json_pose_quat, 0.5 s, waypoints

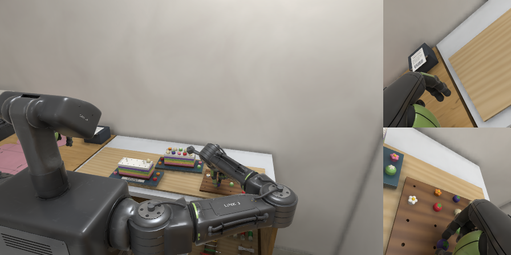R 509 -309 910, 0 1 -100, 92 -38 0, 7, tips 15 31 124, 15 61 126, 7 44 71, -9 40 63, -21 40 56. L 444 392 1012, 0 0 -100, -100 1 0, 69, tips 15 -5 124, 23 -89 125, 6 -88 125, -10 -40 66, -22 -39 60. Base. Camera -303 -392 1536, 88 22 -42, 24 -97 1
{"right": {"position": [0.509, -0.309, 0.910], "rotation": [0.003, -0.831, -0.556, -0.004], "gripper": 0.007, "thumb": [0.015, 0.031, 0.124], "index": [0.015, 0.061, 0.126], "middle": [0.007, 0.044, 0.071], "ring": [-0.009, 0.040, 0.063], "little": [-0.021, 0.040, 0.056]}, "left": {"position": [0.444, 0.392, 1.012], "rotation": [0.000, -0.702, 0.712, 0.002], "gripper": 0.069, "thumb": [0.015, -0.005, 0.124], "index": [0.023, -0.089, 0.125], "middle": [0.006, -0.088, 0.125], "ring": [-0.010, -0.040, 0.066], "little": [-0.022, -0.039, 0.060]}, "base": [0.000, 0.000, 0.000]}

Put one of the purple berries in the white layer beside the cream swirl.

{"right": {"position": [0.514, -0.230, 0.950], "rotation": [0.004, -0.831, -0.556, -0.003], "gripper": 0.000, "thumb": [0.015, 0.034, 0.124], "index": [0.016, 0.058, 0.125], "middle": [0.006, 0.044, 0.070], "ring": [-0.010, 0.041, 0.062]}, "left": {"middle": [0.006, -0.089, 0.125]}}
